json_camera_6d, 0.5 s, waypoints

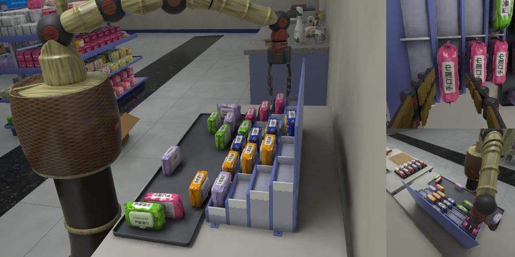R 359 -158 1457, 10 91 40, -95 -4 31, 52. Base. Camera 678, -10 -91 -40
{"arm": {"position": [0.359, -0.158, 1.457], "rotation": [-0.302, 0.406, -0.862, -0.948, -0.036, 0.315], "gripper": 0.052}, "base": [0.000, 0.000, 0.000]}

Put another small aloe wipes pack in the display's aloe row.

{"arm": {"position": [0.283, -0.189, 1.475], "rotation": [-0.301, 0.406, -0.863, -0.949, -0.037, 0.314], "gripper": 0.052}, "base": [0.000, 0.000, 0.000]}
